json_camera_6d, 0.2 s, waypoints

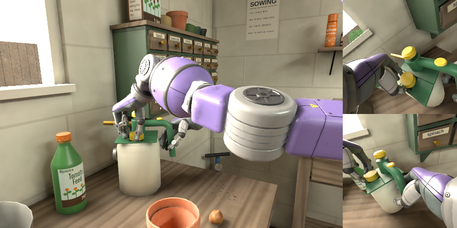R -15 102 733, -52 80 -31, -65 -14 74, 24, tips 15 27 124, 21 66 125, 4 67 125, -12 67 122. L -122 63 665, -3 97 26, 85 16 -50, 24, tips 14 -22 124, 24 -63 126, 6 -58 122, -10 -43 55. Camera 388, -2 -98 -20
{"right": {"position": [-0.015, 0.102, 0.733], "rotation": [-0.550, -0.588, -0.593, -0.653, -0.140, 0.744], "gripper": 0.024, "thumb": [0.015, 0.027, 0.124], "index": [0.021, 0.066, 0.125], "middle": [0.004, 0.067, 0.125], "ring": [-0.012, 0.067, 0.122]}, "left": {"position": [-0.122, 0.063, 0.665], "rotation": [0.523, -0.207, 0.827, 0.852, 0.160, -0.499], "gripper": 0.024, "thumb": [0.014, -0.022, 0.124], "index": [0.024, -0.063, 0.126], "middle": [0.006, -0.058, 0.122], "ring": [-0.010, -0.043, 0.055]}}

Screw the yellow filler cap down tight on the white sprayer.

{"right": {"position": [-0.015, 0.102, 0.733], "rotation": [-0.549, -0.589, -0.594, -0.655, -0.139, 0.743], "gripper": 0.024, "thumb": [0.015, 0.028, 0.124], "index": [0.022, 0.068, 0.125], "middle": [0.004, 0.066, 0.125], "ring": [-0.012, 0.067, 0.122]}, "left": {"position": [-0.120, 0.062, 0.668], "rotation": [0.329, -0.201, 0.923, 0.943, 0.115, -0.312], "gripper": 0.025, "thumb": [0.015, -0.021, 0.124], "index": [0.024, -0.064, 0.126], "middle": [0.006, -0.059, 0.122], "ring": [-0.010, -0.042, 0.056]}}
